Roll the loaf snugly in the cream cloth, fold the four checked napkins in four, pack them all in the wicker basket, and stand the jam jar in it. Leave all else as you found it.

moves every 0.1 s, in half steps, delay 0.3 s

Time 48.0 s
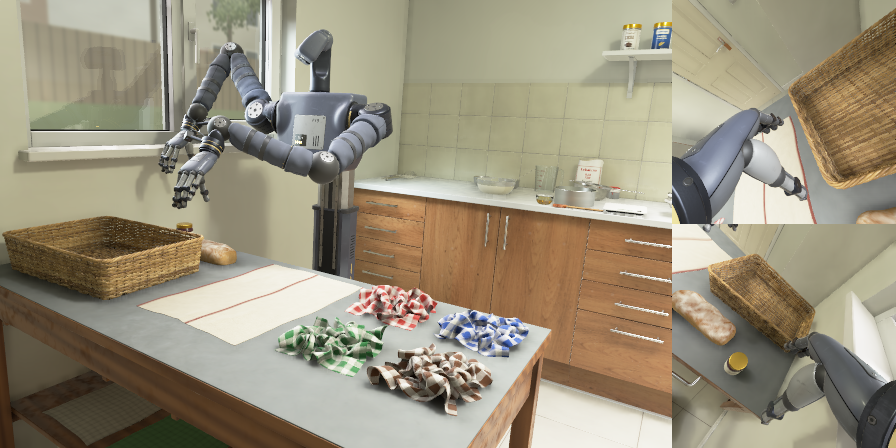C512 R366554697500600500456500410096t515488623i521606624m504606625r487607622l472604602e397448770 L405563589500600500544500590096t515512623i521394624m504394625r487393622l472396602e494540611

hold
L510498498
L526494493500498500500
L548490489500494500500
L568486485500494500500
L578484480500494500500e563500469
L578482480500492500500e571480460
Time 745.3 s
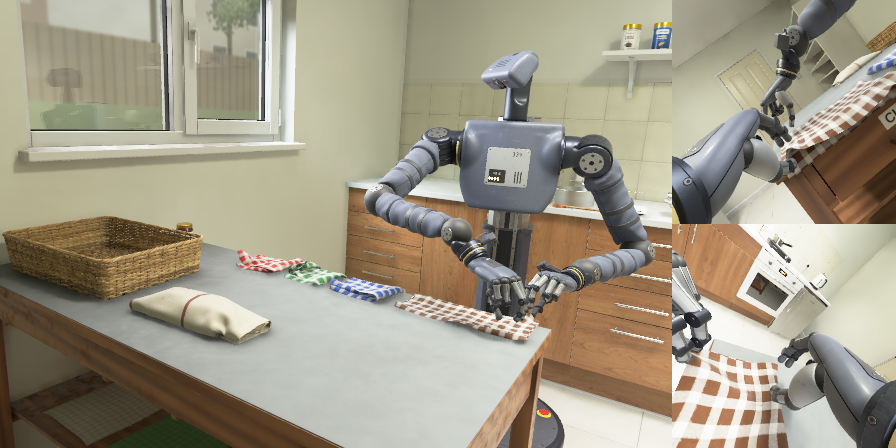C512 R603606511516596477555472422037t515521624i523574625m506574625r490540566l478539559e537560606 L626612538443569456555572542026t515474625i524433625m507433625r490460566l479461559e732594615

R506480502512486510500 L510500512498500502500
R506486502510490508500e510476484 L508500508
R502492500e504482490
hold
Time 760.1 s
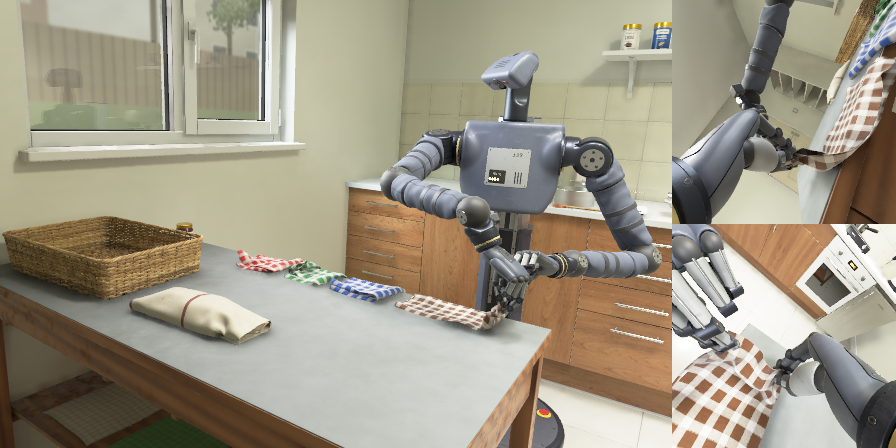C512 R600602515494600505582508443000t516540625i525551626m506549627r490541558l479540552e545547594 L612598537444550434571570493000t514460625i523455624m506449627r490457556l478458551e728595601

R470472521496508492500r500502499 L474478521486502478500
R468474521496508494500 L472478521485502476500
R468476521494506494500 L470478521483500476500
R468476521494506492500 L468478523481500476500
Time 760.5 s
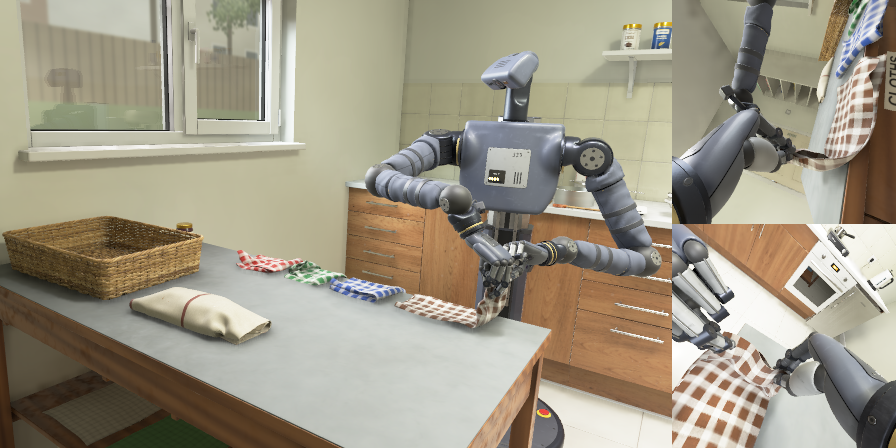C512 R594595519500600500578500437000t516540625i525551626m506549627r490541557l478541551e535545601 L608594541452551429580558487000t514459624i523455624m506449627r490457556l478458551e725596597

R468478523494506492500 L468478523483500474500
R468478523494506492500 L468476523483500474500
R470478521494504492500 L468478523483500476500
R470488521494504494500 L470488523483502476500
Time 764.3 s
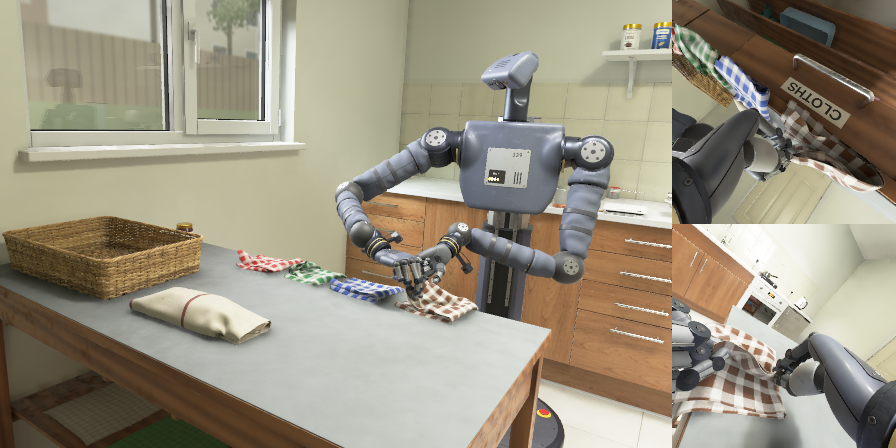C512 R556609545532586460553449432000t516539625i524550625m506549626r490543556l478541551e515567656 L571609567490519402587454482000t513459624i523455624m506448628r490457556l478458551e670601593

R490506506498502498500 L490506506e486492488
L496504502500500498500
L500500500
hold
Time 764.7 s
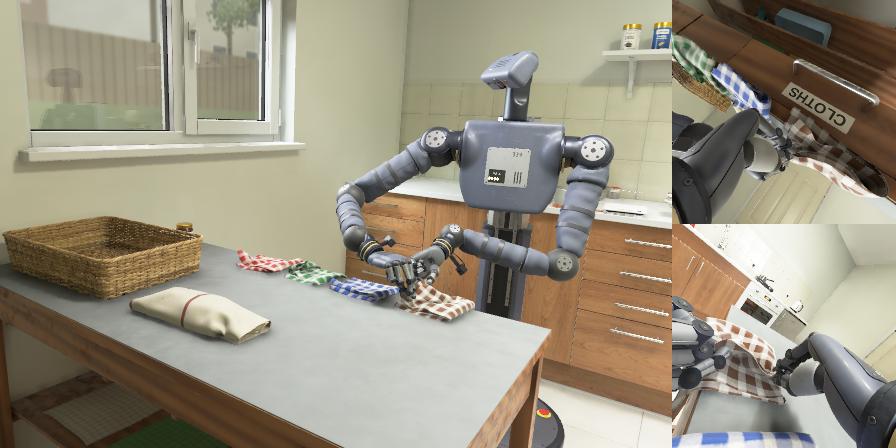C512 R552611547534583456551445434000t516539625i524550625m506549626r490543556l478541551e517569660 L567611570491516402585450484000t513459624i523455624m506448628r490457556l478458551e665599590

R500500500
Rt504540478i494482491m497480487 Lt507462479i494515492
Rt502529485i496489494m498488491r500499502l500499501 Lt505473487i497507496m498515490r500501502l500501501
Rt500507495i499506500m500505497r500499504l501499505 Lt503495496i501490502m500497496r500501504l501502505
Rt499490499i500515501m500517500r500497507l501497506 Lt502512500i502480502m500485499r500504507l501503506
Rt498486500i500515500m499517500r500498507l500499506 Lt501516501i500482501m499486498r500502507l501502506
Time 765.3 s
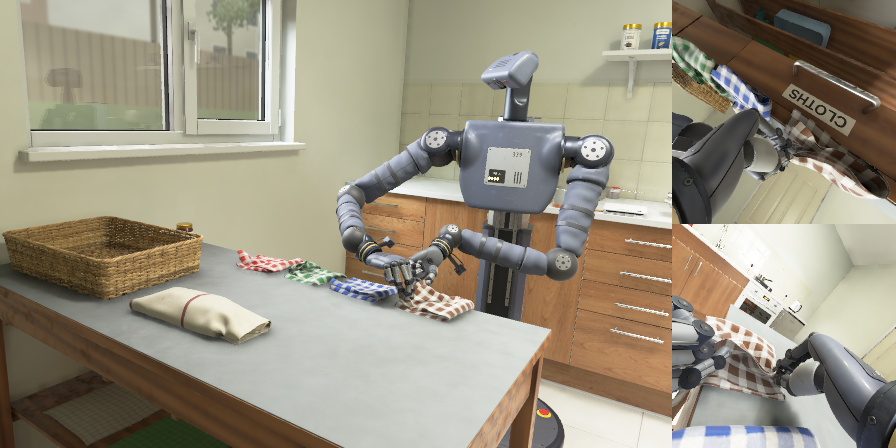C512 R551611548534583456550444434000t516539625i524550625m506549626r490543556l478541551e517570660 L566611570491516402585449484000t513459624i523455624m506448628r490457556l478458551e664599590

Rt498484502m499513501r500499505 Lt501517502i499486500r500501505
Rt499493501i500503499m500504500r500500502l500500503 Lt500507501i499494500m500497500r500499503
Rt500499500r500500502 Li499499500r500500502l500500502
Rt500501500m500499500r500500501 Lt500499500i500501500m500501500
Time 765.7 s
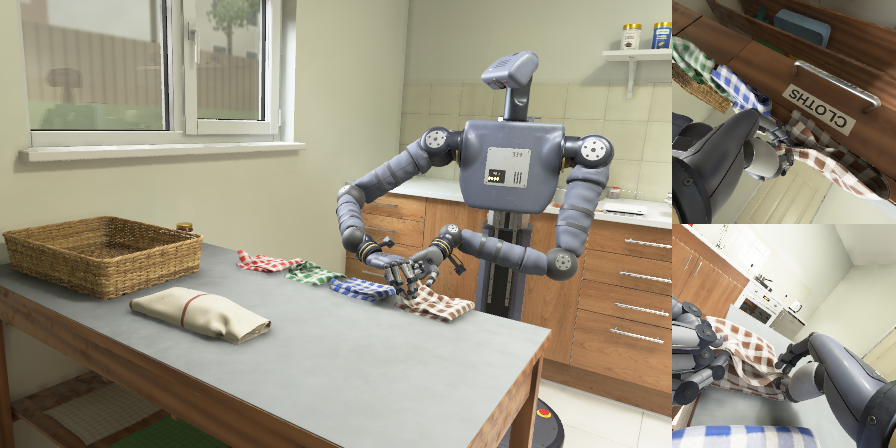C512 R551611548534583456550444434014t516533624i524563626m507563625r490540563l479539557e517570660 L566611570491516402585449484014t515466624i525438626m507436626r490460563l479461557e664599590

hold
hold
hold
hold
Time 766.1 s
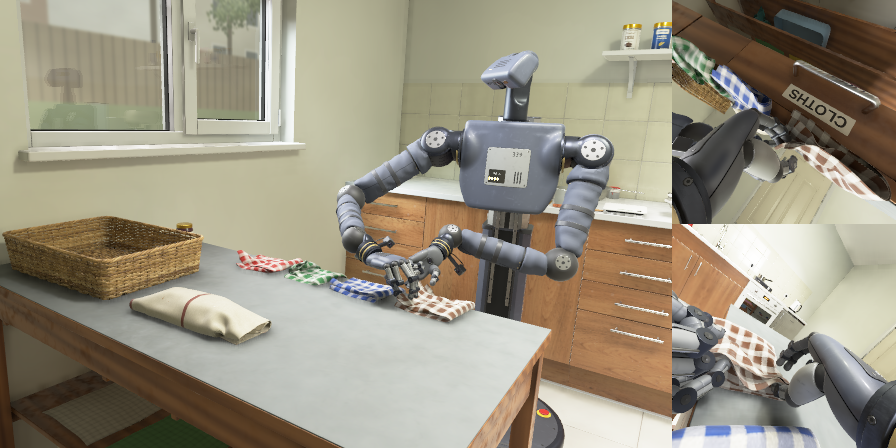C512 R551611548534583456550444434025t515527624i524567625m507567625r490540566l478539560e517570660 L566611570491516402585449484026t515474625i524433626m507433626r490460566l479461559e664599590

R496498504 L502498506e500498494
R490496510498500500500 L506498512e498496488
R484494516 L508496520e498494484
R480494520 L511496526e496492482
R478490520502500500500 L513494526502500502500e500496490
R478486518502502502500 L515496524504500506500
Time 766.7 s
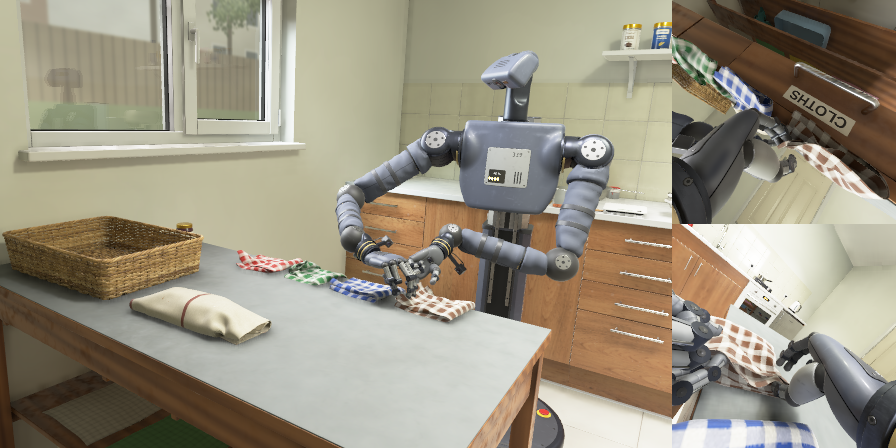C512 R550611549534583455550444434024t515527624i524566625m506567625r490540566l478539560e517569661 L567611572491516402585449484024t515473624i524434626m506434625r490460566l478461560e664598588

R482482516504504502500 L514496522506500508500
R484478516504506504500 L514496520506500510500
R484476514504506504500 L512494520508500512500
R484478514506506504500 L512496518508500512500
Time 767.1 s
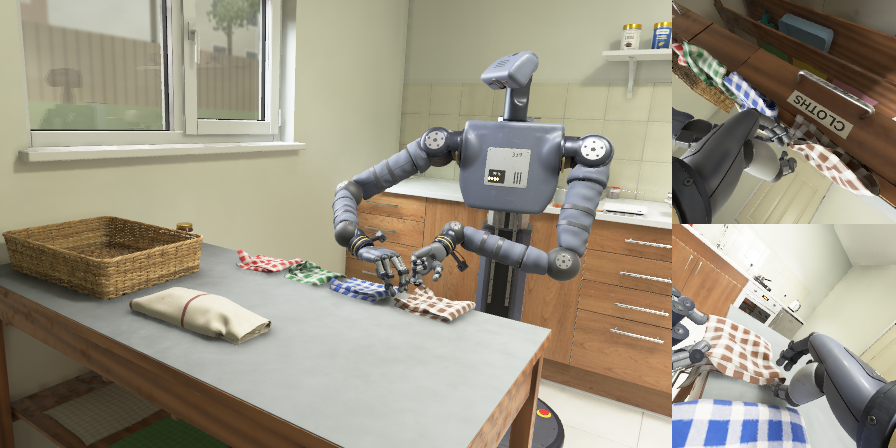C512 R545608553533583456550445433024t515527624i524566625m506567625r490540566l478539560e515567666 L570610577490518402586452483024t515473624i524434626m506434625r490460566l478461560e664598587

R486480510e486470510 L510496514506500510500
R490486508502504502500 L508498510504500506500
R496494504 L504498506
L502500502
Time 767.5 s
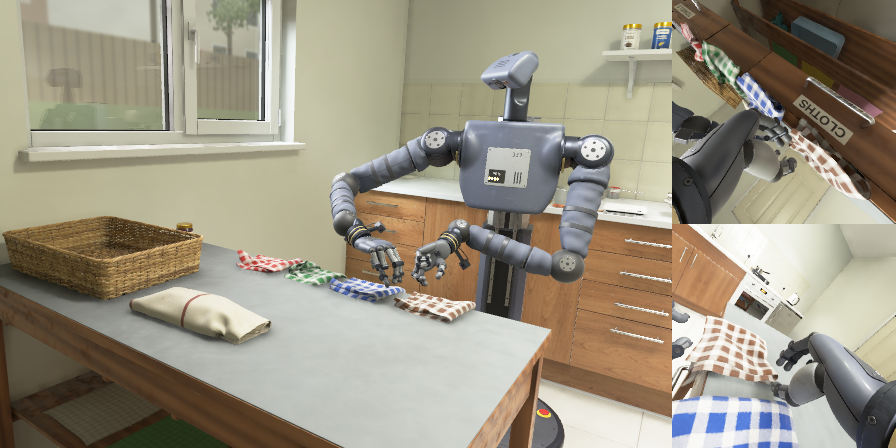C512 R542604556529586457549448430024t515527624i524566625m506567625r490540566l478539560e512560670 L572609581489522403589460480024t515473624i524434626m506434625r490460566l478461560e668599588

hold
hold
R498496504502506500500t500492500i500508500m500508500 L504498498502498506500t500508500i500492500m500492500
R494494508504512500500 L506498498506496512500
R492492514506520502500 L508496500512496516500
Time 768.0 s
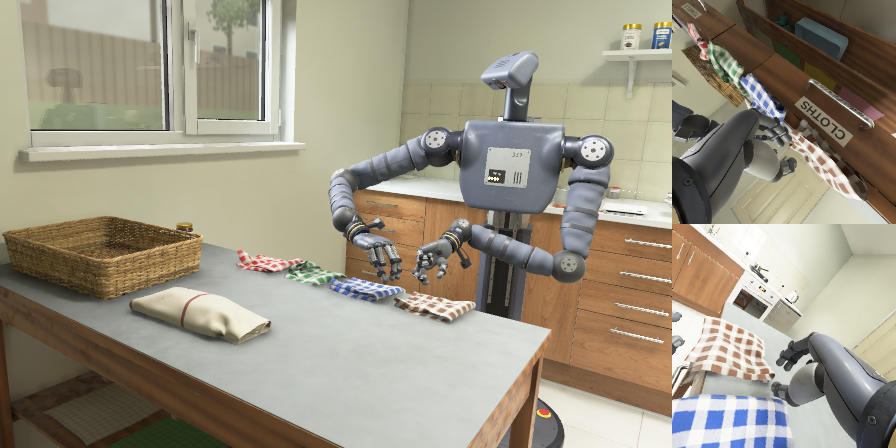C512 R540602557528586457548449428024t515527624i524566625m506567625r490540566l478539560e511557671 L573609582488524404590462479024t515473624i524434626m506434625r490460566l478461560e669600589

R490490518506524502500 L510494500516496520500
R488488520506528502500 L512494500517494524500
R488488518506528502500 L514494498515494524500
R490488514506522502500 L512494498512496520500
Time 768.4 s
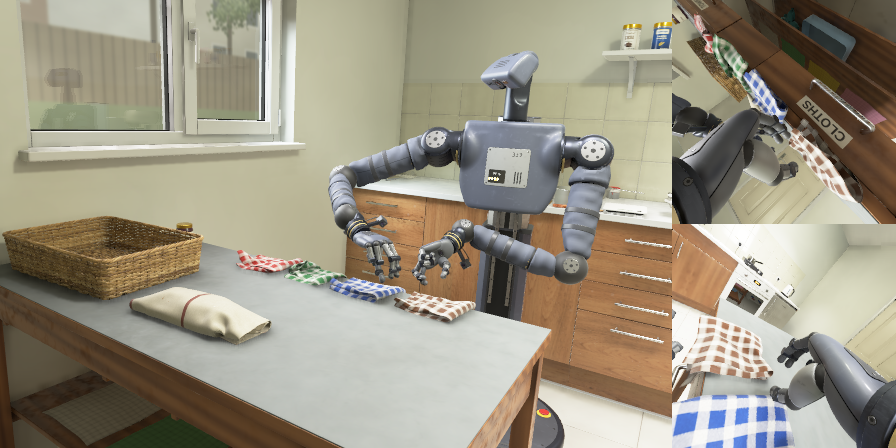C512 R539602559524588458541452423039t515520624i524574625m506574625r490540566l478539560e510553673 L574609582488528405593470480039t515480625i524426626m507426625r490460566l478461560e672601589

R494490512504516500500 L508496498510496516500
R496494510504516500500 L506496500510496512500
R494494512504518500500 L508496500510496514500
R490490514506524502500 L510496498512496520500e522502498
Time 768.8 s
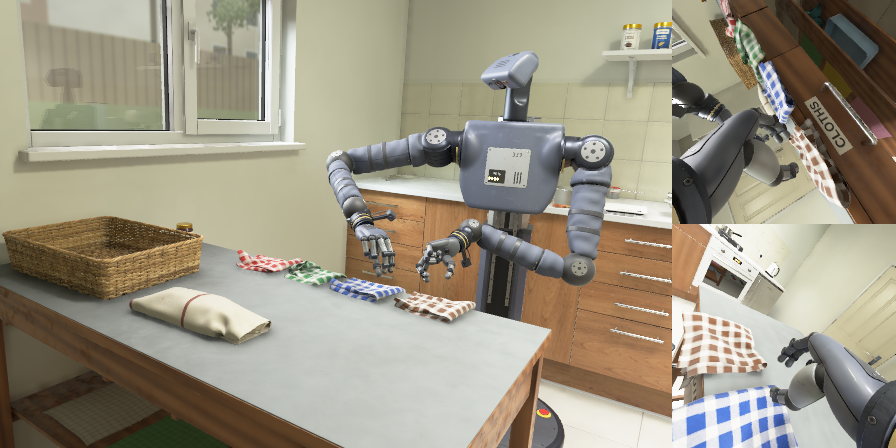C512 R536599563514590458527456415040t515519624i524574625m506575625r490540566l478539560e507542677 L577608582486536408597488481040t515481624i524426626m507426625r490460566l478461560e677602590

R488488516506528502500 L512496498514494522500e526502499
R486486516506528502500 L514494498517494524500e526502505
R486488518504528502500t500492500i500507500m500507500 L514496498517494524500t500507500i500493500m500493500
R492492522502526502500t500489500i500511500m500511500 L512496498517496524500t500511500i500489500m500489500
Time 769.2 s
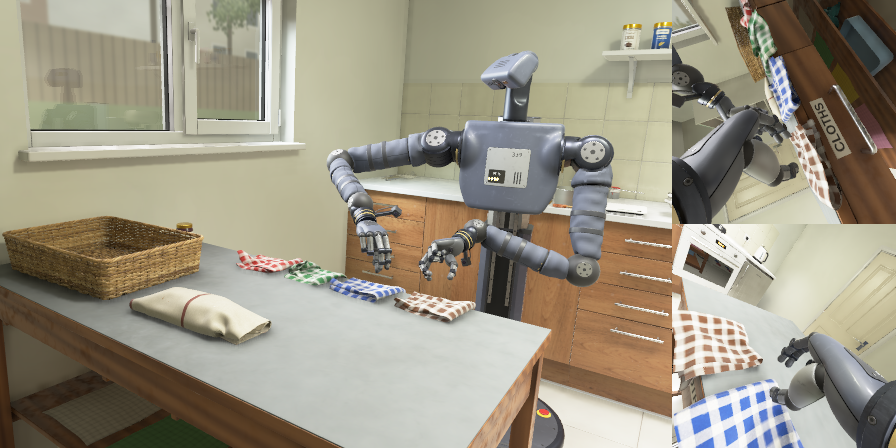C512 R535598566508591459515459410040t515519624i524574625m506575625r490540566l478539560e508542681 L578607582484543411599501483040t515481624i524426626m507426625r490460566l478461560e681603591

R499496524498522502500 L512498496515498524500
R505500526494520502500 L512500496515500524500
R507504528492518502500 L512504494515502526500
R507504530492516502500e504490520 L512504494517502526500
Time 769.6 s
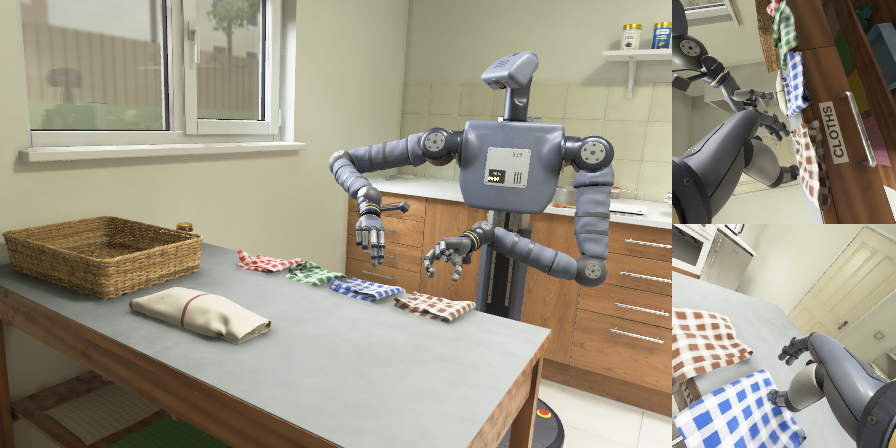C512 R532595569500592461499461408048t515516624i524578625m506578625r490540566l478539560e509543686 L581607581481550415598518488047t515484625i524422626m507422625r490460566l478461560e688603592

R507504530490516502500e504490516 L512504496517502526500
R509504530490518502500 L512502496515502526500
R509504530492518502500 L512504494515502524500
R507504530492516502500 L512504494515502524500e532494501
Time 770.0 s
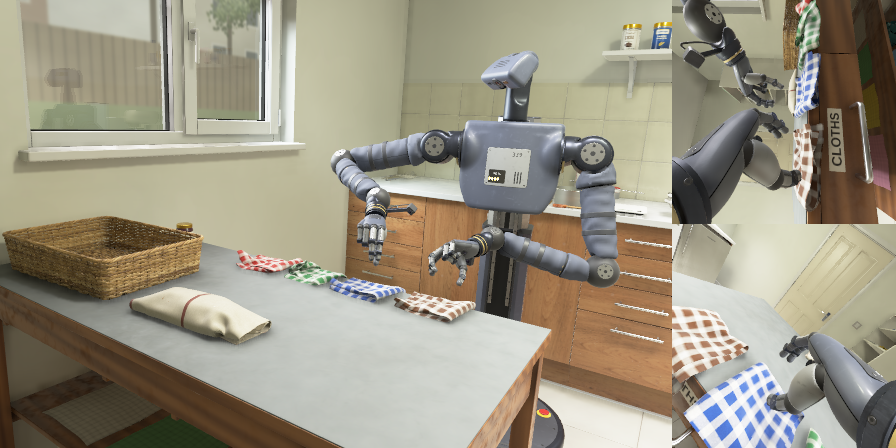C512 R533596575493590458486457411061t515509624i524585625m506585625r490540566l478539560e511542690 L583607581471555421593537491061t515491624i524415626m507415625r490460566l478461560e696603592

R507504528490516502500 L512504496515502526500e530494503
R507504528490516502500 L512506496515500526500e530494507
R511506532490516504500 L510506494515500526500e528496509
R515512536486514506500 L510506492517502526500
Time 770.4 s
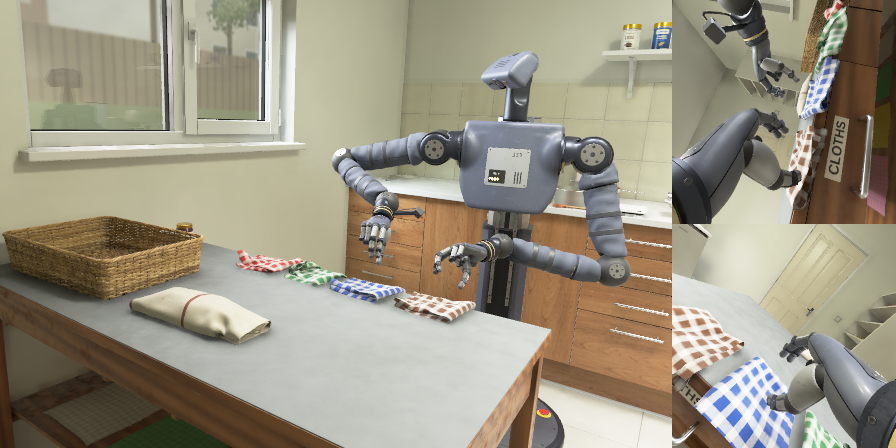C512 R534596581486587453476451416061t515509624i524585625m506585625r490540566l478539560e512541694 L585608580459557429584554495062t515491624i524415626m507415625r490460566l478461560e704602593

R521518538480512508500 L510510490517502528500
R525524541474510513500 L508514490515500530500
R529530545470508517500 L506518490515500530500
R533530545468506517500 L504518490515502530500
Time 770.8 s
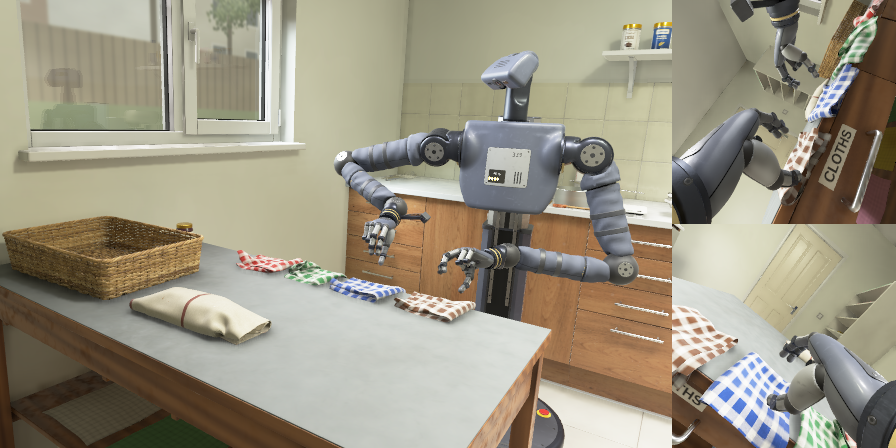C512 R536597589477582447467442425061t515509624i524585625m506585625r490540566l478539560e514545697 L587609579446555436570571502062t515491624i524415626m507415625r490460566l478461560e710601594

R529534539470504515500 L502518490515502528500
R521542528472504515500 L498520486515502526500
R512554514472504515500e552568505 L494526484513500524500
R502564500474504515500e552574489 L488530484510500522500
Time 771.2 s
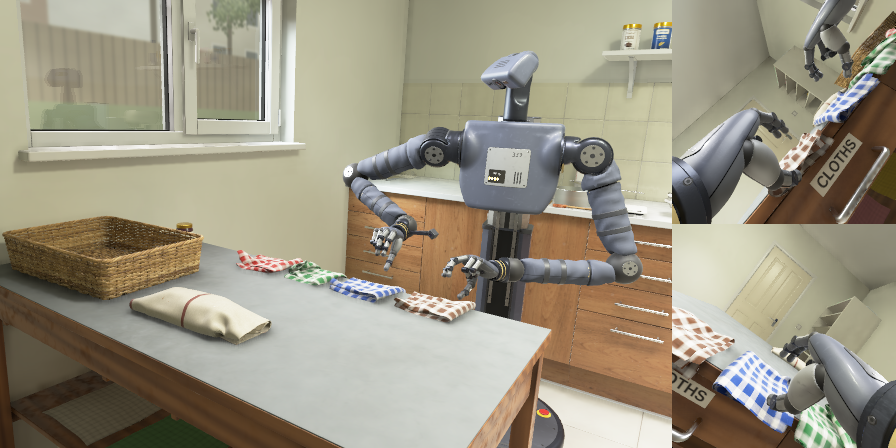C512 R542603598465566433469425441061t515509624i524585625m506585625r490540566l478539560e523557705 L588612577434549443554584510062t515491624i524415626m507415625r490460566l478461560e712600595

R498564492478504512500e546568481 L486528484508500518500
R498552492484504510500 L488522486506500514500
R498532494490502506500 L492516492504500510500
R498514496
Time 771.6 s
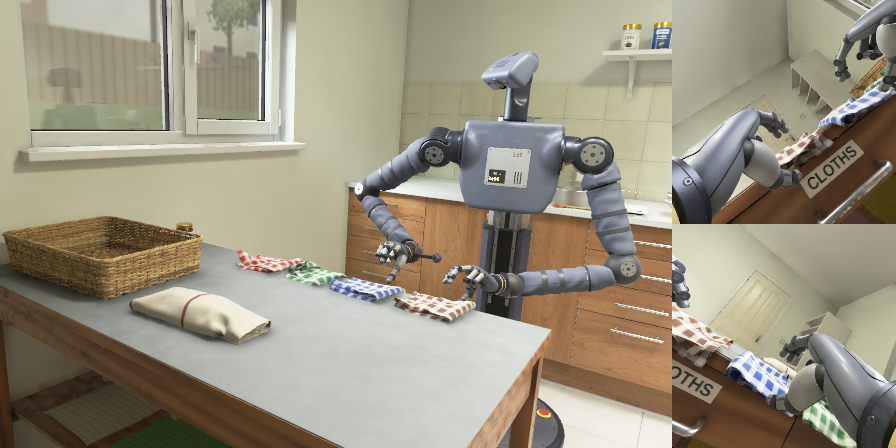C512 R544613601457547423477412459061t515509624i524585625m506585625r490540566l478539560e535571707 L586618574426541447538591518062t515491624i524415626m507415625r490460566l478461560e709600591

R500504500498500500500
R500500500
hold
hold
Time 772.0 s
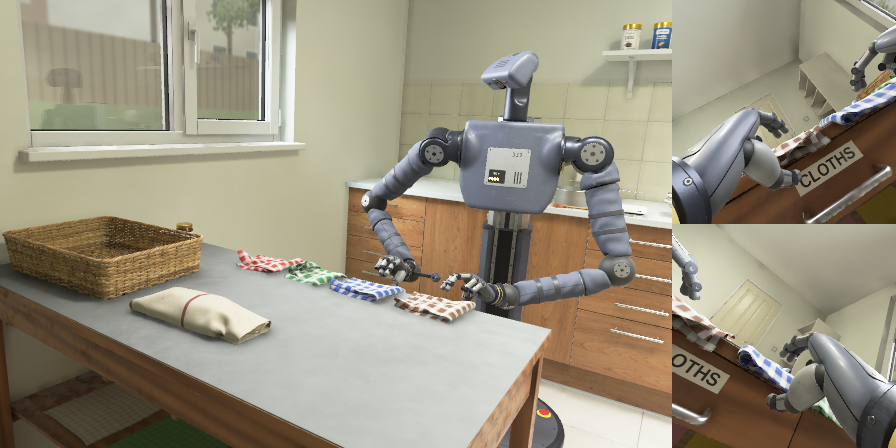C512 R544621600453538420481408467061t515509624i524585625m506585625r490540566l478539560e540579703 L584621572423537449531593520062t515491624i524415626m507415625r490460566l478461560e705601590

hold
R498498500
hold
hold
hold
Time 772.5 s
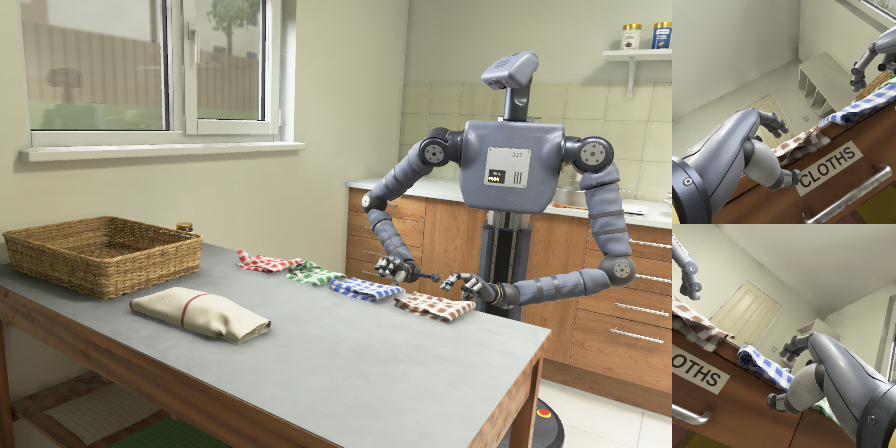C512 R544621600453538420480407468061t515509624i524585625m506585625r490540566l478539560e540579703 L584621572423537449531593520062t515491624i524415626m507415625r490460566l478461560e705601590

R490500484t500497500i500503500m500503500 L488500482t500503500i500497500m500497500
R477502466500500502500 L475498465
R473502457 L469498457t500503500
R475500461 L471498459
R481500472 L479498470
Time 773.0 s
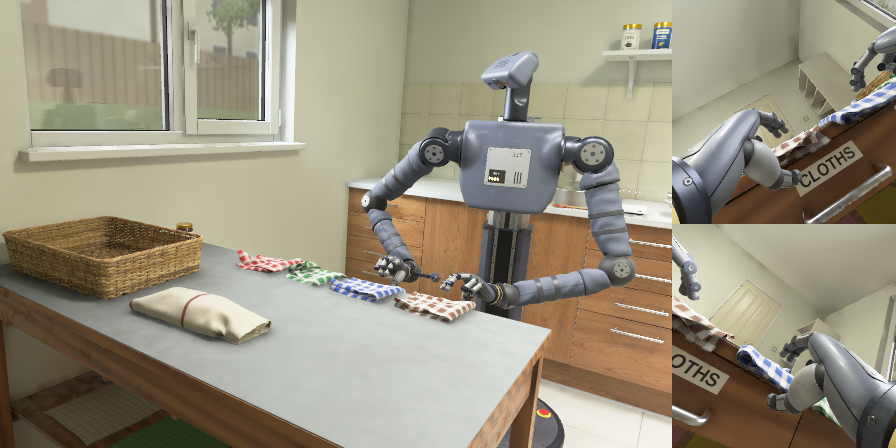C512 R543621599453538420480407468062t515509624i524585625m506585625r490540566l478539560e540579703 L584621572423537449531593520062t515491624i524415626m507415625r490460566l478461560e704601589

R488498482 L490500482
R490498486 L492500486
R492498486t500501500i500499500 L492498486t500498500i500502500m500502500
R496496492t500506500i500496500m500497500r500500499l500500499 L494496492t500493500m500503500r500500499l500500499
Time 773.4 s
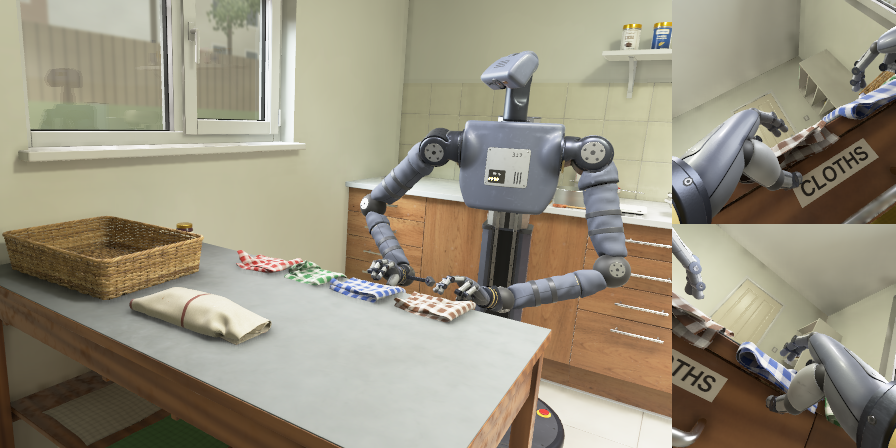C512 R537621590453537420481407468067t515506624i524588625m506588625r490540566l478539560e539581698 L577621563423537449531593520068t515495625i524412626m507412625r490460566l478461560e698600585

R500492500t500502500i500498500m500498500r500501500l501500500 L500492500t500498500m500502500r500499500
R502490504t500506500i500496500m500497500l501500499 L502490504t500492500i500504500m500504500r500500499
R502490504t500503500i500495500m500496500r500500501l501500500 L504490504t500497500m500504500r500500501l501500500
R502488502t500504500i500494500m500495500 L502488502t500496500i500504500m500505500
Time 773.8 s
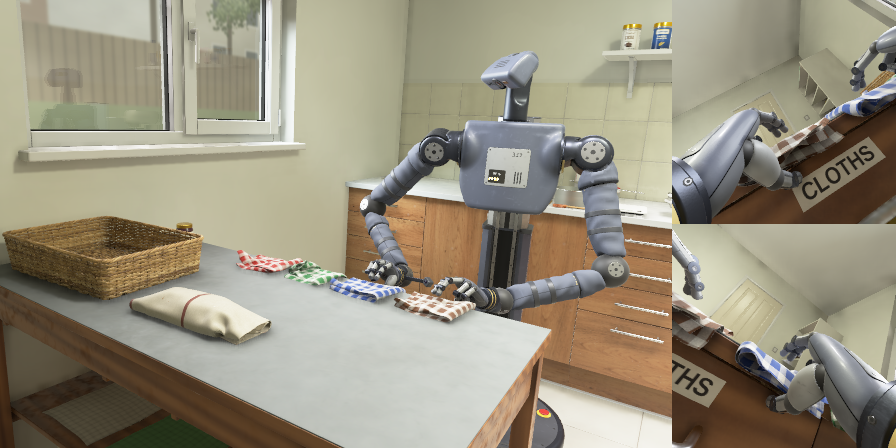C512 R536620588453537420481407468064t515507624i524587625m506588625r490540566l478539560e539582697 L576620560423537449531593520064t515492625i524413626m507414625r490460566l478461560e697600584

R502488502t500504500i500494500m500495500 L502488500t500502500i500505500m500505500
R502488502m500495500 L502486500i500505500m500505500
R502486502t500503500m500498500r500500499 L502486502t500497500i500501500m500501500
R500486502t501514498i499493499m500493498r500500497l500501498 L502488502t501483498i499506499m500506498r500500498l500499499
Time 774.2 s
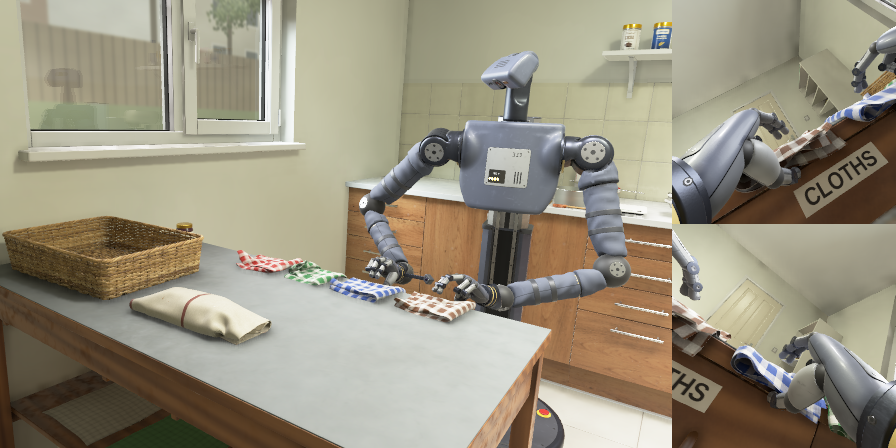C512 R536618588453537420481407468055t515512624i524581625m506583625r490540566l479539559e538581698 L576618561423537449531593520055t515488625i524417626m507418625r490460566l479461559e698600584

R500486502t500503499i500499500m500498499r500500499l500501500 L502488502t502470494i499513498m499512497r500500497l500500497
R500486502t500498500i500502500m500500501r500500501l500500501 L502486500t500498500i500501500m500501500r499500500l500500501
R500488502t500494501i500504501m500502501 L500484498500500500500t498507501m500495502r500500501
R502488502 L500484498t497513502l500500502
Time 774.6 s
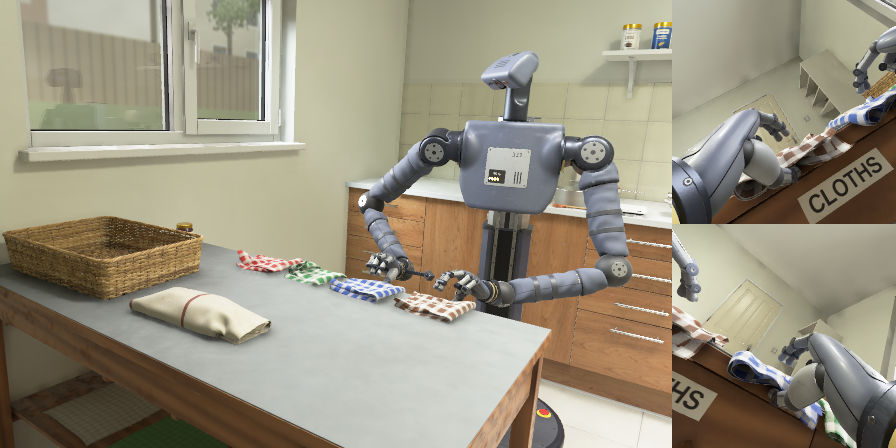C512 R536616589453537420481407468047t515516624i524577625m506579625r490540566l479539559e537579699 L577616561423537449531593520051t515487625i524421626m506422625r490460566l479461559e699600584

R502488502 L502488500t497509500
Lt499502500
Lt500499500
Lt501497500
